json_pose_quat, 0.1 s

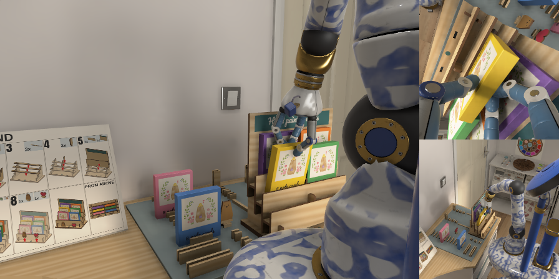R 399 -173 229, 27 0 -96, 96 -1 27, 12, tips 0 -22 146, 5 8 141, -6 8 142. Base. Camera -114 326 382, 86 -47 -19, -48 -88 -1
{"arm": {"position": [0.399, -0.173, 0.229], "rotation": [0.096, 0.703, 0.698, 0.097], "gripper": 0.012, "thumb": [0.000, -0.022, 0.146], "index": [0.005, 0.008, 0.141], "middle": [-0.006, 0.008, 0.142]}, "base": [0.000, 0.000, 0.000]}

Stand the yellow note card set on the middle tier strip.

{"arm": {"position": [0.402, -0.173, 0.224], "rotation": [0.094, 0.703, 0.699, 0.095], "gripper": 0.000, "thumb": [0.000, 0.004, 0.132], "index": [-0.011, -0.006, 0.127], "middle": [0.011, -0.006, 0.128]}}
